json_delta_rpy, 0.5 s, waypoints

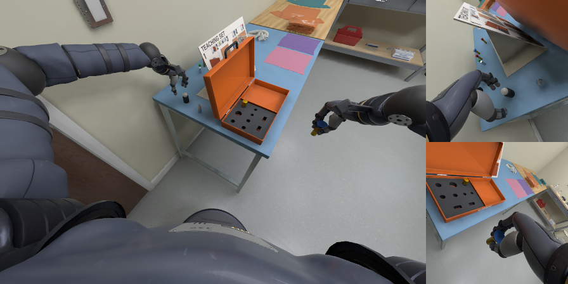R 470 -301 172, 0 0 -100, 100 8 0, 10, tips 15 31 125, 24 57 126, 7 56 125, -10 43 56, -22 42 51. L 676 257 114, 3 7 -100, -94 35 0, 54, tips 15 -13 124, 24 -81 125, 6 -81 125, -10 -40 66, -21 -39 59. Base. Head 9 57. Camera 120 10 551, 53 8 -84, 15 -99 0

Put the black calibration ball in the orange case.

{"right": {"position": {"x": -0.6, "y": 0.2, "z": 0.3}, "grip": 0.00, "thumb": {"thumb_x": 2.2, "thumb_y": 11.0, "thumb_z": -3.0}, "index": {"index_x": -1.9, "index_y": -8.0, "index_z": -2.9}, "middle": {"middle_x": -0.2, "middle_y": -3.2, "middle_z": -1.3}, "ring": {"ring_x": 0.1, "ring_y": -0.4, "ring_z": 0.1}, "little": {"little_x": 0.5, "little_y": -0.5, "little_z": 0.3}}, "left": {"position": {"x": 34.6, "y": -7.2, "z": -5.2}, "rotation": {"roll": 0.1, "pitch": -0.4, "yaw": 0.1}, "thumb": {"thumb_x": -0.4, "thumb_y": 0.2, "thumb_z": 0.0}, "index": {"index_x": 0.0, "index_y": -0.2, "index_z": 0.0}, "middle": {"middle_x": -0.1, "middle_y": 0.2, "middle_z": 0.0}, "ring": {"ring_x": -0.1, "ring_y": -0.1, "ring_z": -0.4}, "little": {"little_x": 0.4, "little_y": 0.1, "little_z": -0.3}}}
